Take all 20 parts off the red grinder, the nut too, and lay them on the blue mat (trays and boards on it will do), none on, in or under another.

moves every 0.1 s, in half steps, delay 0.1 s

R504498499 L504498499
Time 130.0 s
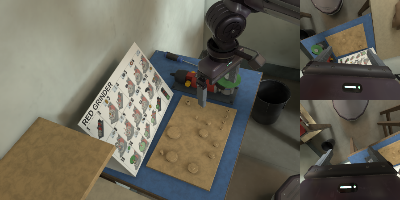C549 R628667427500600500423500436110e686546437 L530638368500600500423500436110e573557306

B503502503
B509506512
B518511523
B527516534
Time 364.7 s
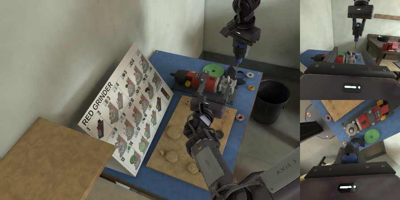C549 R567674446505600506421500562032e617575484 L540678414543500590590500457075e527633287

R500506500498382500500
R500506498498382500500
R501506498498390500500e510492499
R501506498498432500500
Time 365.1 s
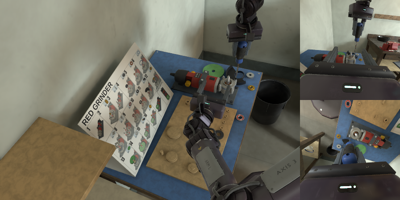C549 R566674446499600507402501479032e618572484 L540678414543500590590500457075e527633287

R502506500498476500500
hold
hold
R503498497500526500500
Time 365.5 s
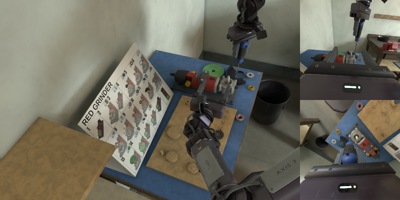C549 R566674446498600506408501461032e619572484 L540678414543500590590500457075e527633287

R503492497500556502500
R503490497500584500500
R504492499500606500500
R504496499500614500500e489506499
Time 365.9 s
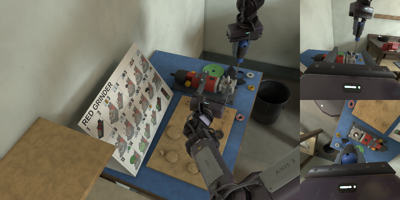C549 R566672446501600506400501509032e618574484 L540678414543500590590500457075e527633286

R503498497500618500500
R503498497500618500500
R503500497500618500500e501510504
R503500497502616500500
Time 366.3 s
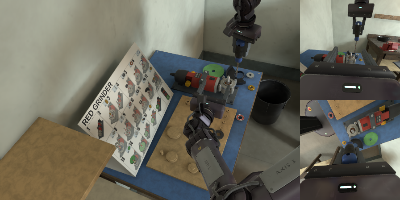C549 R567672446506600502445501583032e618576484 L540678414543500590590500457075e527633286

R503498497502616500500
R503498495500618500500
R501498496500618502500e514512505
R501500498502616500500
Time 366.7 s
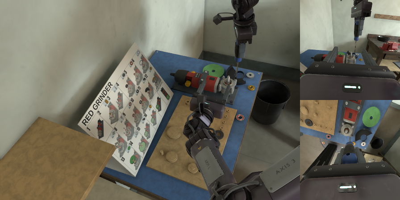C549 R567672445506600497530501595032e621579486 L540678414543500590590500457075e527633286

R500498498502616500500
R500498498500618500500
R500498498500618500500e517508504
R501498498500616500500
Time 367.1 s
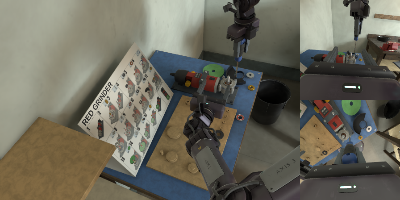C549 R567672445502600494593500536032e625582487 L540678414543500590590500457075e527633286

R501498498500616500500
R500500498500618500500
R500500498500618500500e502504500
R500498500500616500500
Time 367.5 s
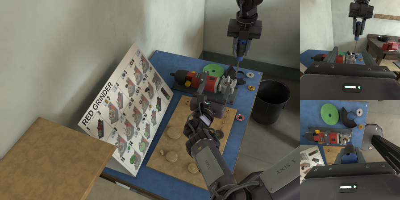C549 R566673445496600494586500450032e629584488 L540678414543500590590500457075e527634286

R500498500500610500500
R501502498500582498500
R501506498500550498500
R500506498500524500500
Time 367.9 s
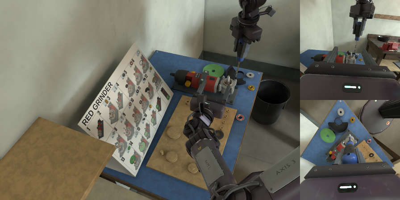C549 R566673445494600498533500406032e628586488 L540678414543500590590500457075e527634286

R501506498500500500500
R501506498500452502500e498492499
R503506497499406502500
R503506497498386500500
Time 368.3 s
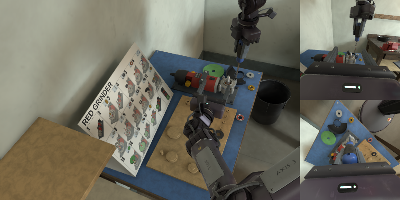C549 R566673445495600497550500413032e628585488 L540678414543500590590500457075e527633287

R503506497498384500500
R503506497500382500500e487494499
R503506497500382502500
R503506497499382502500e482486494
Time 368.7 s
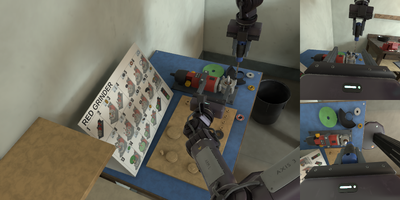C549 R566673445499600494598500483032e626583487 L540678414543500590590500457075e527633287

R504506499498382500500
R504506499498382500500
R504506499499382502500
R504506499499382502500e480486493
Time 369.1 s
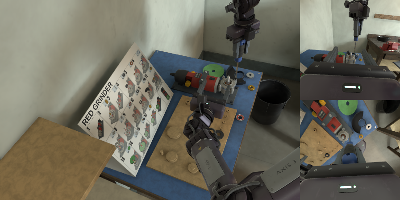C549 R567673445505600495576499565032e622580486 L540678414543500590590500457075e527633287

R502506500499382502500
R502506500498382500500
R502506500498380500500
R502506500498382500500e488486495
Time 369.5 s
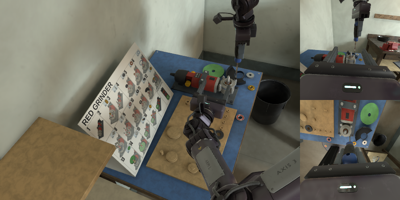C549 R567673446507600501498500600032e617577485 L540678414543500590590500457075e527633287

R502506500498382500500
R500506500496382501500
R500506500496382501500e501490498
R502506500498380500500
